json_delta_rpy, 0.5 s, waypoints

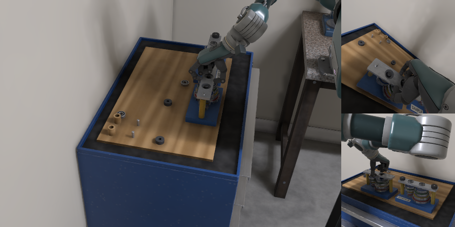R 420 -125 102, -1 2 -100, 100 1 -1, 20, tips 17 23 107, 17 71 107, 6 45 62, -10 43 56, -22 42 50. Base. Camera 334 950 831, 14 -77 -62, -98 -21 3

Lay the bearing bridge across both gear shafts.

{"arm": {"position": {"x": -0.1, "y": 0.1, "z": -6.0}, "grip": 0.24, "thumb": {"thumb_x": -0.3, "thumb_y": -2.6, "thumb_z": 0.1}, "index": {"index_x": -0.1, "index_y": 2.4, "index_z": 0.3}, "middle": {"middle_x": 0.0, "middle_y": 0.0, "middle_z": -0.1}, "ring": {"ring_x": -0.1, "ring_y": 0.3, "ring_z": -0.2}, "little": {"little_x": 0.4, "little_y": 0.0, "little_z": 0.0}}, "base": {"forward": 0.0, "left": -0.1, "turn_left": 0.0}}
